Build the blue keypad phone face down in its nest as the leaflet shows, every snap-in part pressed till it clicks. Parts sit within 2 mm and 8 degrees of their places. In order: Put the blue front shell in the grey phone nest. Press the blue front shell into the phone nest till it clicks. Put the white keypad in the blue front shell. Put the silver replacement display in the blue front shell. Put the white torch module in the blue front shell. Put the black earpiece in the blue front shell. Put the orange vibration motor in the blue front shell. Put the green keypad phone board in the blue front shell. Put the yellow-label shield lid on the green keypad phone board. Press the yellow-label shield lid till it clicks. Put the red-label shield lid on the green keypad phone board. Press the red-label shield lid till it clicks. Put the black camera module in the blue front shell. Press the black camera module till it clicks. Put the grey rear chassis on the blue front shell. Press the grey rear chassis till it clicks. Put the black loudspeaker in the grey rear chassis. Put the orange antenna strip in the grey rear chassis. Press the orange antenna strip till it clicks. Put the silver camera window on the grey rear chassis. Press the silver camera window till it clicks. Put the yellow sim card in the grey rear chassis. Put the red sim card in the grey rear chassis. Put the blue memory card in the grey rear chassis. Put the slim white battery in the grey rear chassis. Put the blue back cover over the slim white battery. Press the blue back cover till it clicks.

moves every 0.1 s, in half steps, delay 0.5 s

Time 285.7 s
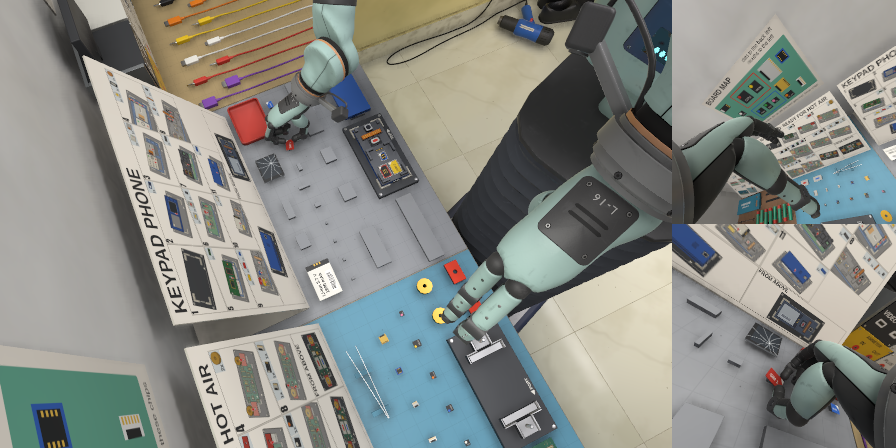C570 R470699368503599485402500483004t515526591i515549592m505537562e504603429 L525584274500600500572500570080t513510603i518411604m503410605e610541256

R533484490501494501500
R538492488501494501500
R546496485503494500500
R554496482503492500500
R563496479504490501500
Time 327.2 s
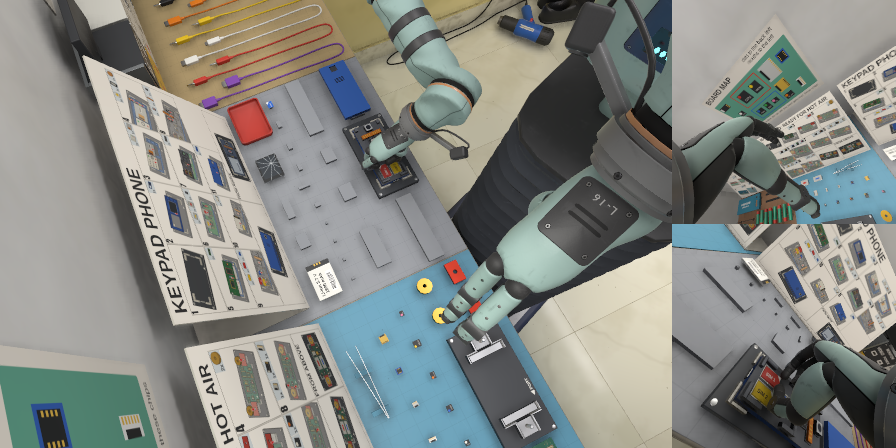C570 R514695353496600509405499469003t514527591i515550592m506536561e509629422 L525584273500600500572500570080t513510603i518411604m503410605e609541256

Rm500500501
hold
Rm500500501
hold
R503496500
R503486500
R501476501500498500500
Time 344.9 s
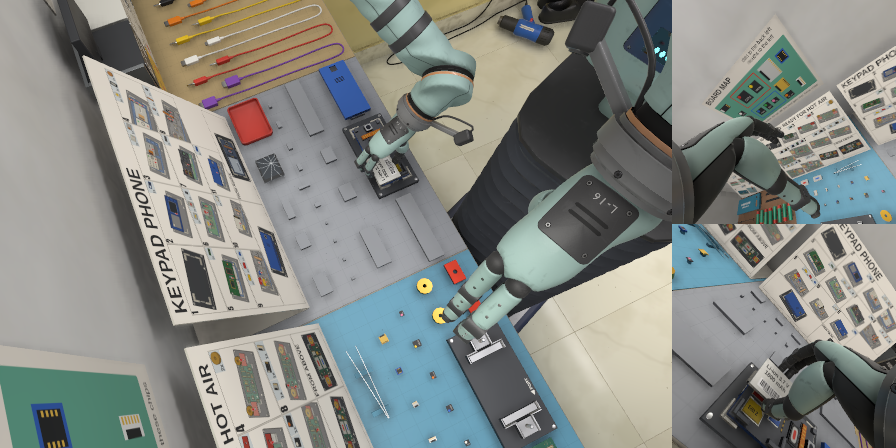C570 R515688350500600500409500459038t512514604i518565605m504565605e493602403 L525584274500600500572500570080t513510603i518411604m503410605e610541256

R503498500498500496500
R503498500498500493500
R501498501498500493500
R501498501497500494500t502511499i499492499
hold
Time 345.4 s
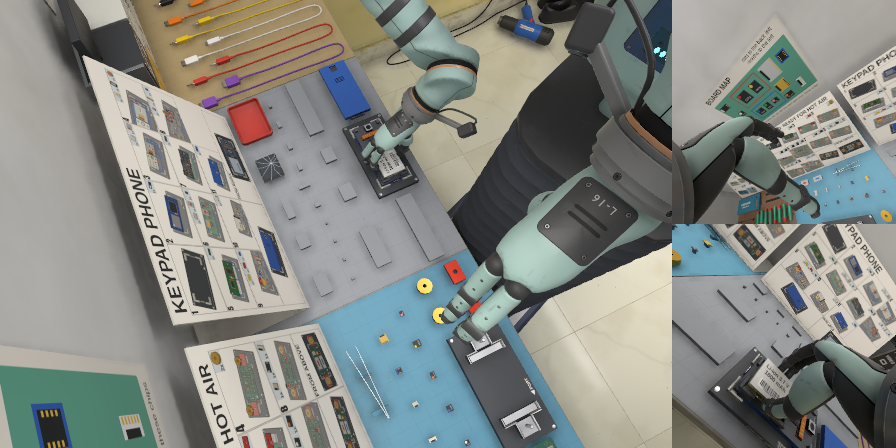C570 R517690354500600500409500459038t512514604i518565605m504565605e495605406 L525584273500600500572500570080t513510603i518411604m503410605e610541256

R503500500
hold
R503500500
R500498500
Rt500512498
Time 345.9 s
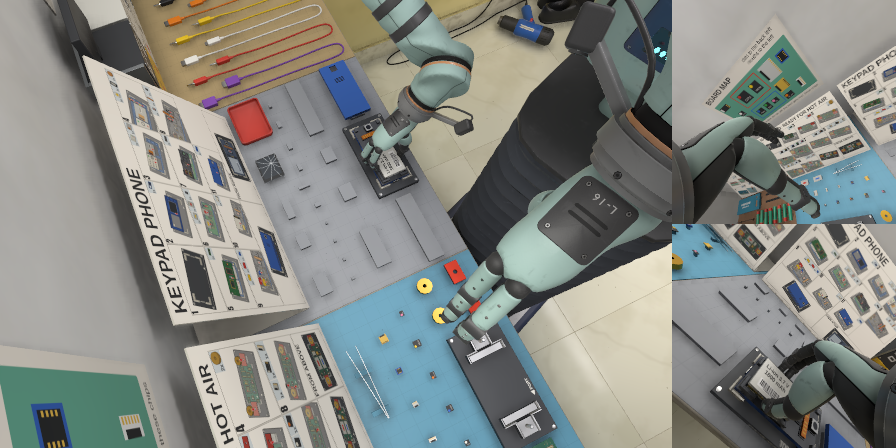C570 R517690354505600498409504459038t513513604i518564605m504565605e495603408 L525584274500600500572500570080t513510603i518411604m503410605e610541256

R501498501502500504500
R503500500502500507500
R504500498500500508500
R504500501500500508500
R504500501502500507500
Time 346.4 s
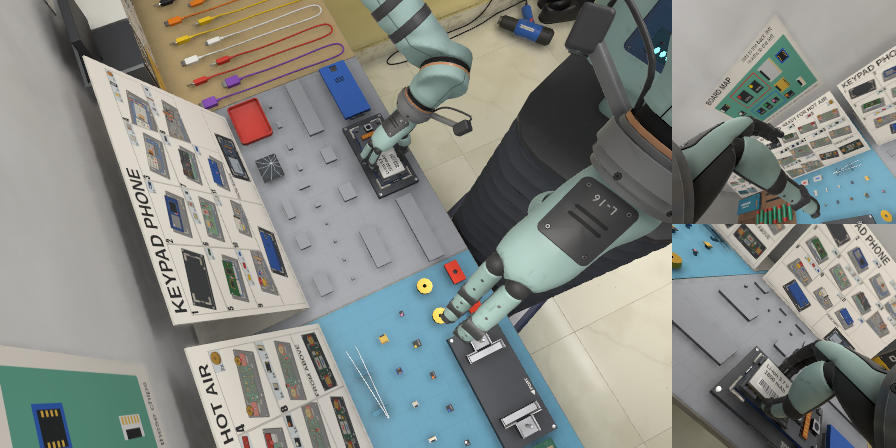C570 R517691354505600498409504459038t514513605i517564605m503564605e495603408 L525584273500600500572500570080t513510603i518411604m503410605e610541256

R504500498t499509499i500495499m500497499
R503500500t500503500i500498500m500499500
Rt500499500i500501500m500501500
Ri500501500m500501500
Rt500498500i500502500m500502500
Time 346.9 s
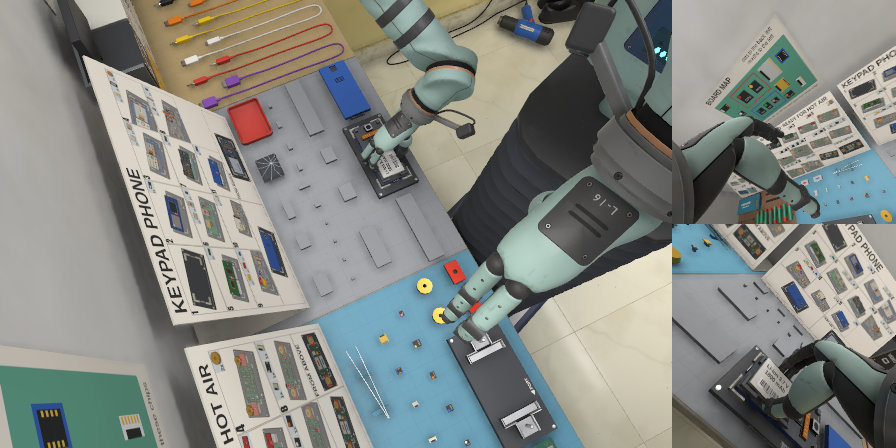C570 R517692354498600500409498459038t513513605i517564605m503564605e495607407 L525584273500600500572500570080t513510603i518411604m503410605e610541256

Rt500498500i500502500m500503500
Rt500496500i500504500m500505500
Rt501495500m500505500
Rm500504500
Rt500499500m500501500
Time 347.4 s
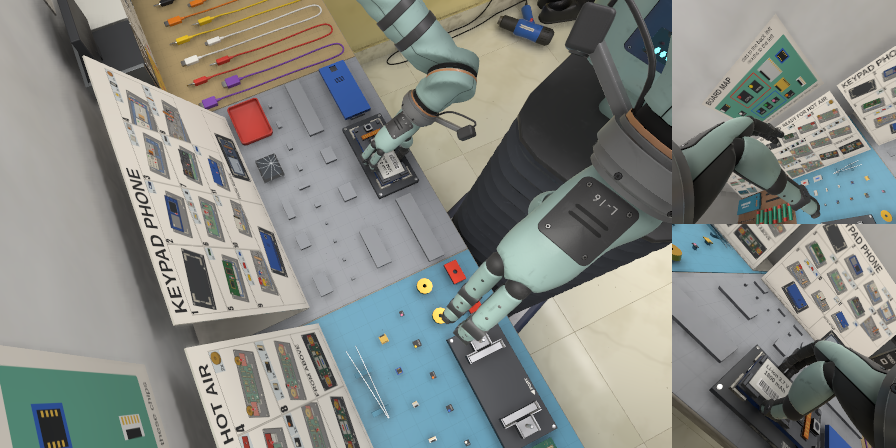C570 R517692354498600500409498459041t513511605i517566605m503565605e495607406 L525584273500600500572500570080t513510603i518411604m503410605e609541256

R503494500t500501500
R503488500m500499500
R503480500t499501500
R503476500
R503478500
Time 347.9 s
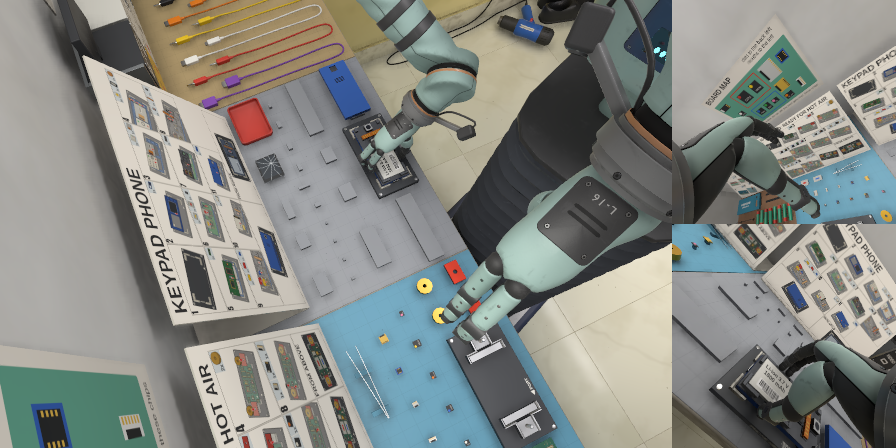C570 R517692354498600500409498459051t514507605i517570605m503571605e495607406 L525584273500600500572500570080t513510603i518411604m503410605e609541256

R504484498t500501500
R503492500
hold
hold
R494500522t500497500i500504500m500503500
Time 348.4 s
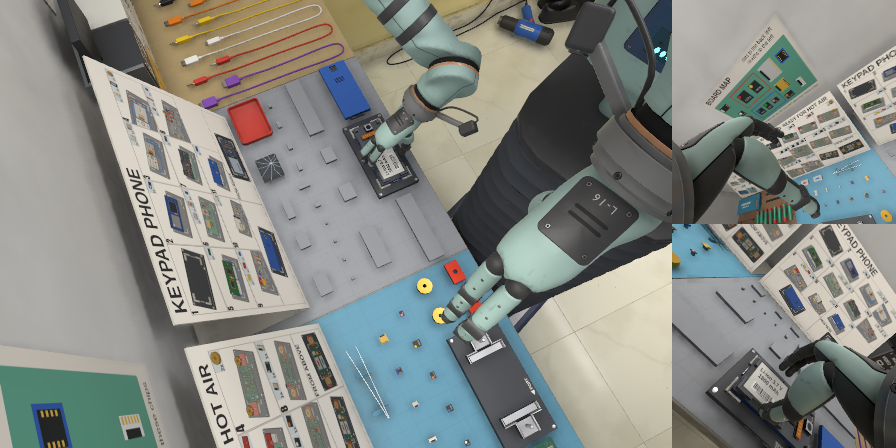C570 R517689354498600500409498459050t513508605i517570605m503570605e495605408 L525584273500600500572500570080t513510603i518411604m503410605e610541256

R484502545t500492500i500509500m500508500
R471502571t500492500
R462504590
R458504597500500497500
R457504598
R458504597
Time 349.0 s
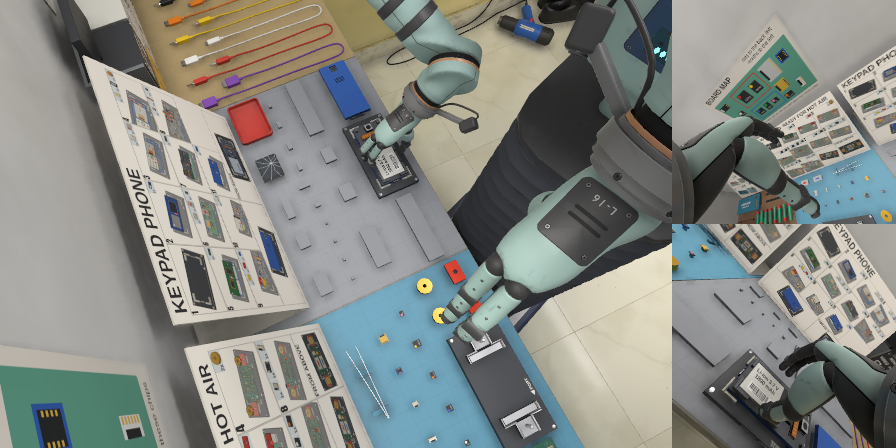C570 R516688356498600500409498459050t513508605i517571606m503571605e495603410 L525584273500600500572500570080t513510603i518411604m503410605e609541256

R460504591
R469502572
R480500549501500499500
R490500526
hold
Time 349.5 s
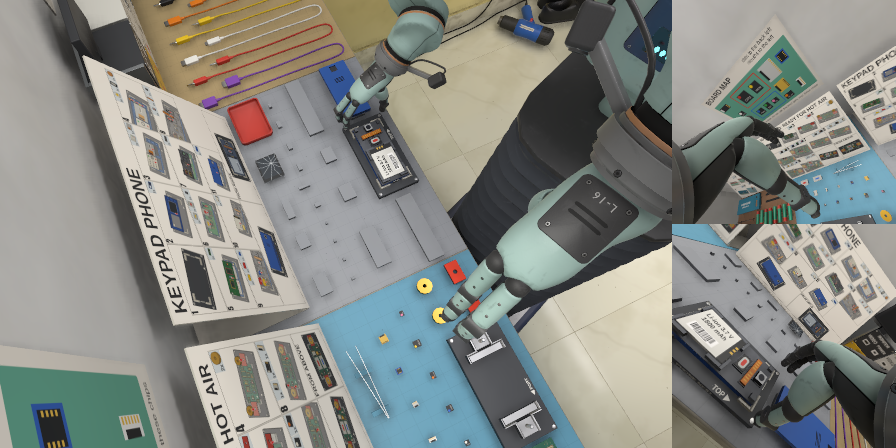C570 R505690380499600500409499459065t513500605i517579606m503578605e504588430 L525584274500600500572500570080t513510603i518411604m503410605e610541256

hold
hold
hold
R512494478t500502500i500498500m500497500
R523492454t500504500i500496500m500495500e481514480
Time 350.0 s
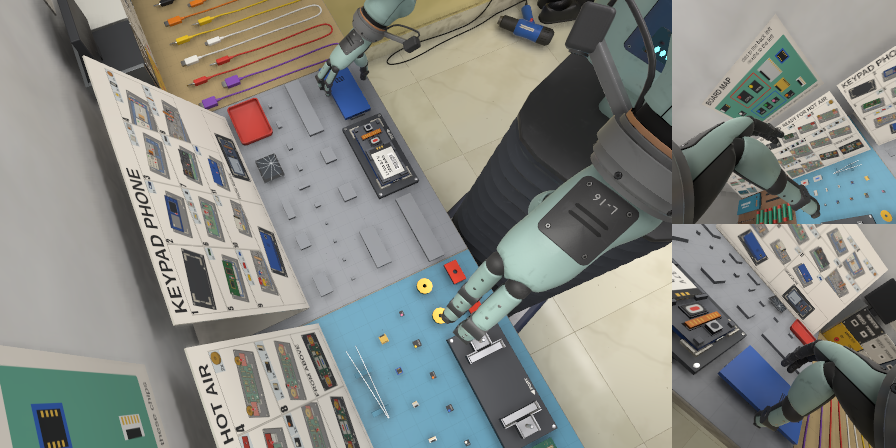C570 R498691397500600500409500458066t513500605i517579605m503578605e511581437 L525584274500600500572500570080t513510603i518411604m503410605e610541256

R535490429i500496500m500495500
R542490409t500504500i500496500m500495500
R546490402501502501500t500504500i500496500m500496500
R549488401t500504500i500496500
R549488404t500500499i501500500m500499500e461558421
R547488407t500505500i500497500m500498500e465554414
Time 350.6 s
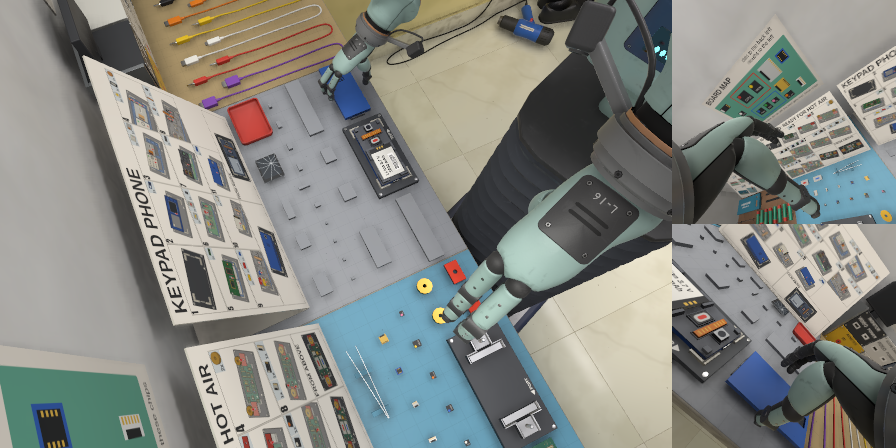C570 R500691392500600500409500458062t513502605i517577605m503576605e509582435 L525584274500600500572500570080t513510603i518411604m503410605e610541256

R538490426t500501500i500499500m500499500
R526492451501500501500t500504500i500498500
R514494475t499500500i500500499m500501500
Rt500499500i500500499
Rt500499500i500501500
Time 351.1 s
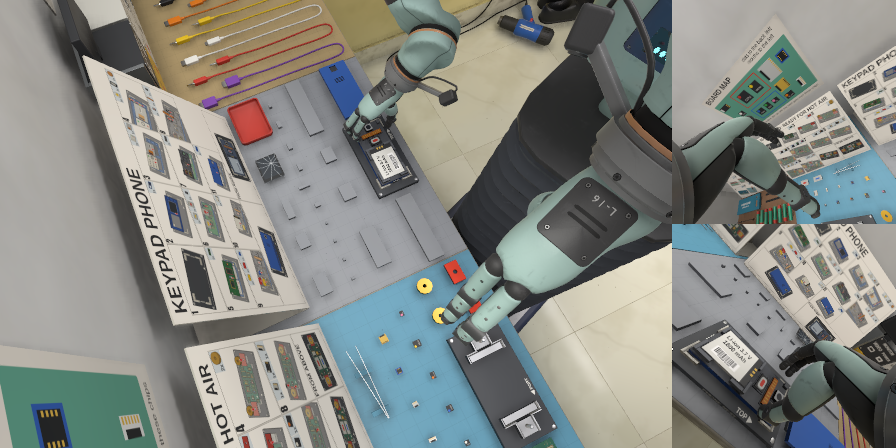C570 R512688366500600501409500459051t513507605i518571605m503570605e498596419 L525584273500600500572500570080t513510603i518411604m503410605e610541256

hold
hold
hold
R486494509i500499500
R468490520
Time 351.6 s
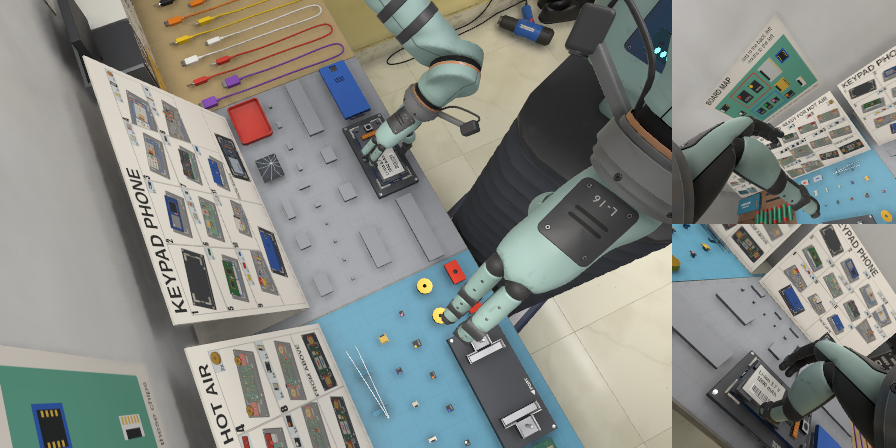C570 R517687354500600502409500459048t512509604i518570605m503570605e495604407 L525584273500600500572500570080t513510603i518411604m503410605e609541256

R448486531
R434484537
R446486532
R464488522
R483492509
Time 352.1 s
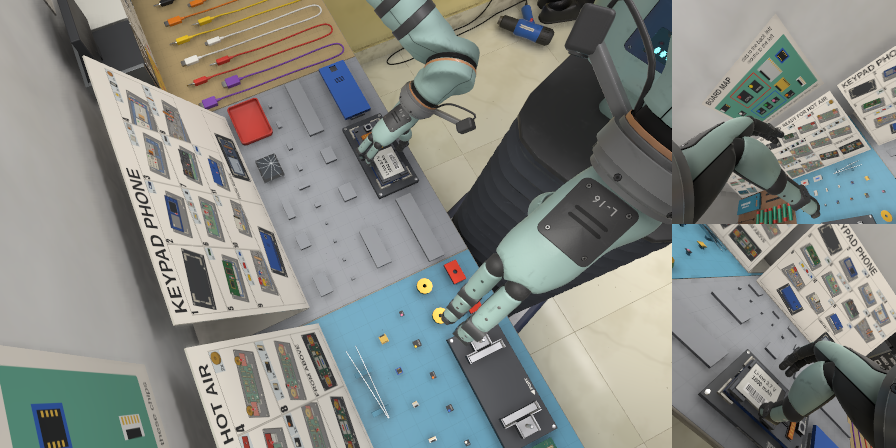C570 R515687355500600502409500459049t513509604i518570605m503570605e495603409 L525584273500600500572500570080t513510603i518411604m503410605e610541256

hold
hold
hold
R522500490e489508479
R544504478499500499500e484526464
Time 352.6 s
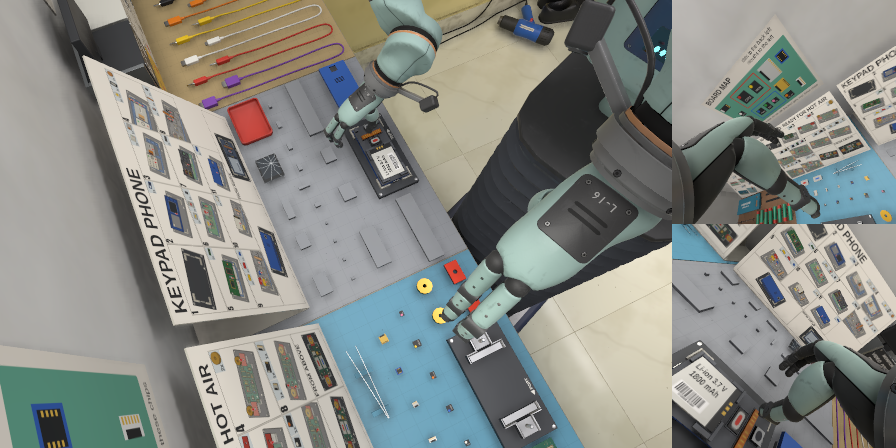C570 R501684363500600501409500459049t513509604i518570605m503570605e499590420 L525584274500600500572500570080t513510603i518411604m503410605e610541256

R564508466
R572510460
R557518470499500501500
R533524484
R517520494
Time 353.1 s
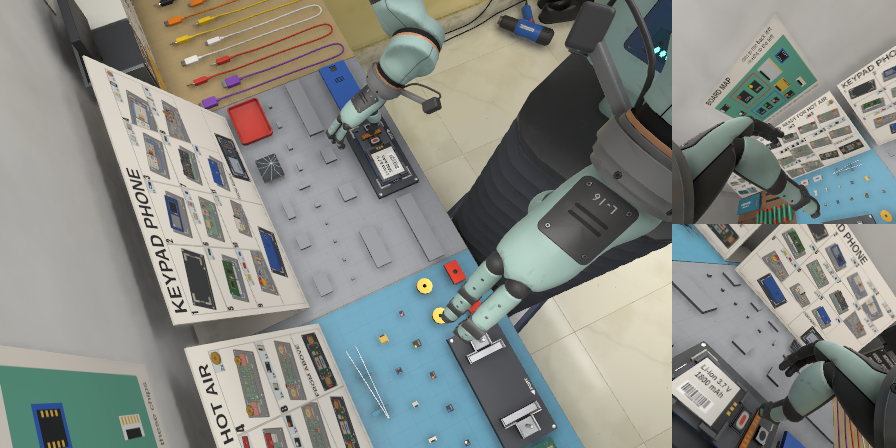C570 R504685361500600501409500459049t513509604i518570605m503570605e498590419 L525584274500600500572500570080t513510603i518411604m503410605e610541256

R507510498
R501506501
R501504501
R503502500
R504500498
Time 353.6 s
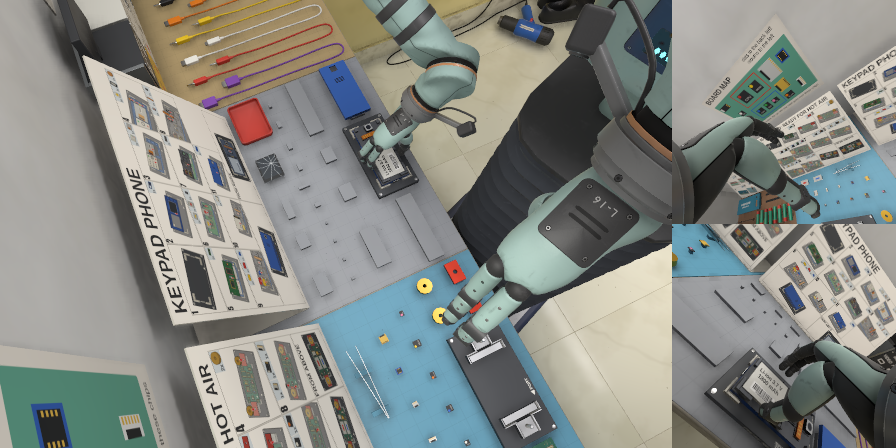C570 R517690354500600500409500459049t513509604i518570605m503570605e495605408 L525584273500600500572500570080t513510603i518411604m503410605e610541256

hold
hold
R501498501t500503500i500497500m500497500
Rt500505500i500495500m500495500
Rt500505500i500495500m500495500
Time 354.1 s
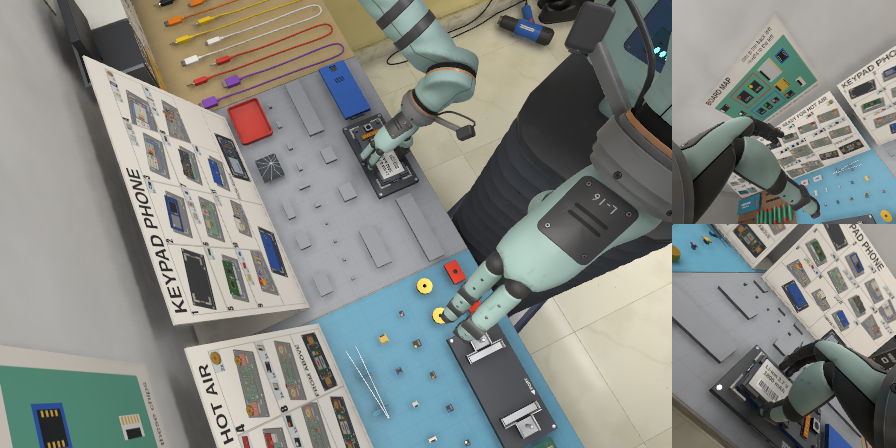C570 R517692354500600500409500459049t513509604i518570605m503570605e495607407 L525584273500600500572500570080t513510603i518411604m503410605e610541256

Rt500505500i500495500m500499500
Rt500499500i500498500
Rt500503500i500498500m500498500
Rt501508499i500495499m500497499
Rt501512498i500493499m500496499
Rm500495499
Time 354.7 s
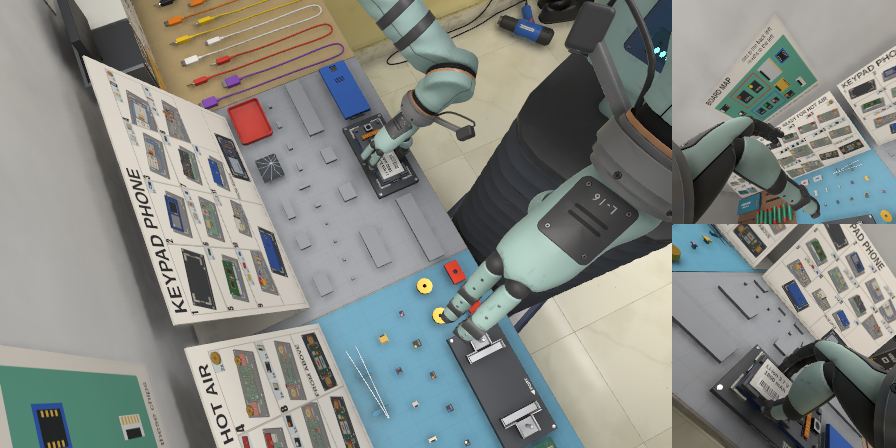C570 R517692354500600500409500459042t513512605i518566605m503567606e495608407 L525584274500600500572500570080t513510603i518411604m503410605e610541256

hold
hold
R503494500
R503492500
R503490500
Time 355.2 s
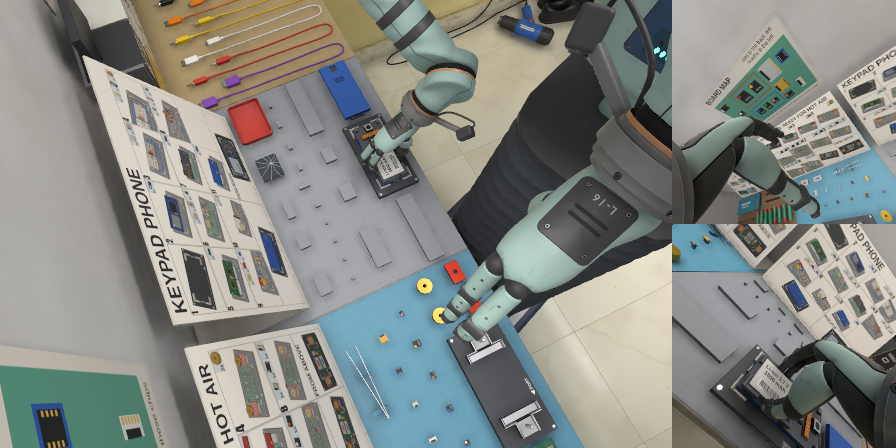C570 R517692354500600500409500459041t513513604i518565605m503568605e495608407 L525584273500600500572500570080t513510603i518411604m503410605e610541256

R501488499m500498499
R498482496e494482495
R494476492e493476496
R482480484m500498500
R473490479
